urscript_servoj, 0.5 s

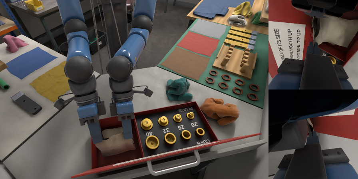R joints -14 38 67 -2 -68 -84, 763 -55 172, 59 11 -80, 79 10 60, 2. L joints -19 37 65 -14 -67 -64, 751 42 153, 60 4 -80, -79 -10 -60, 5. Torso joints 687. Base. Camera 947 58 625, -64 4 -77, 8 100 -2
servoj([-0.2433, 0.6553, 1.1712, -0.0413, -1.1790, -1.4574]) # right
rq_move(250) # right
servoj([-0.3272, 0.6439, 1.1314, -0.2528, -1.1749, -1.1088]) # left
rq_move(240) # left
set_torso([0.687])
set_base([0.000, 0.000, 0.0000])

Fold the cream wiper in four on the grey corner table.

servoj([-0.2394, 0.7050, 1.0079, -0.0431, -1.0508, -1.4564]) # right
rq_move(255) # right
servoj([-0.3148, 0.6962, 0.9679, -0.2689, -1.0529, -1.0880]) # left
rq_move(255) # left
set_base([0.000, 0.000, 0.0002])
